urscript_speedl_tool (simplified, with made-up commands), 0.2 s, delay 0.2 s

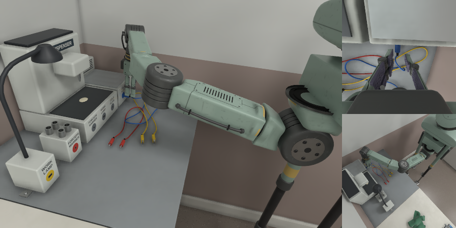R -140 439 876, -7 99 8, 17 -7 98, 28. Base. Camera 503, 4 53 85, 100 -8 0

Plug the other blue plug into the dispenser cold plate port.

speedl(in_tool([-0.062, 0.001, -0.050, -0.70, 0.38, -1.67]), a=5)
rq_move(195)
set_base([0.000, 0.000, 0.00])
